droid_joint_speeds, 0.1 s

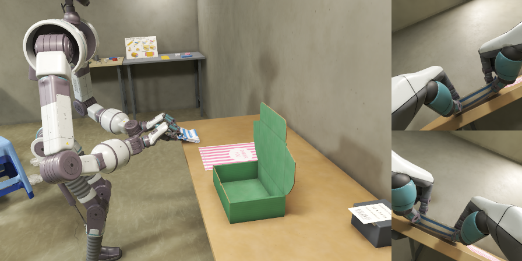R joints 16 36 -55 114 -90 -51 113, 532 -41 37, 87 20 -46, 47 0 88, 0, tips 21 46 155, 25 65 155, 9 54 80. L joints 5 32 -41 115 -96 -42 115, 527 78 37, 87 -17 -46, -47 -1 -88, 0, tips 21 -44 154, 25 -64 155, 9 -56 79. Torso joints 520. Base. Camera 432 -1623 666, 11 93 -36, 99 -14 -5

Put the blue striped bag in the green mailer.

[0.18, 0.04, 0.17, 0.43, 1.35, 0.03, -1.02, 1.00, 0.000, 0.000, 0.000, 0.000, 0.000, 0.000, 0.000, 0.012, 0.003, 0.09, -0.09, 0.23, 0.44, 1.66, 0.12, -1.52, 1.00, 0.000, 0.000, 0.000, 0.000, 0.000, 0.000, 0.000, 0.000, 0.000, 0.003, 0.000, 0.000, 0.00]
